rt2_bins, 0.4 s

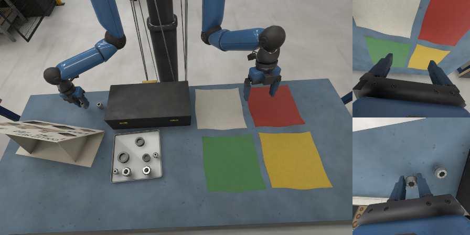R 290 -476 55, 0 0 -100, -1 100 0, 32. L 445 382 228, 32 11 -94, -2 99 11, 94. Base. Camera 806 29 788, -46 0 -89, 8 100 -4

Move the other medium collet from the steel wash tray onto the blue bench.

0 128 128 112 128 128 128 112 128 128 128 128 128 128 0 128 128 128
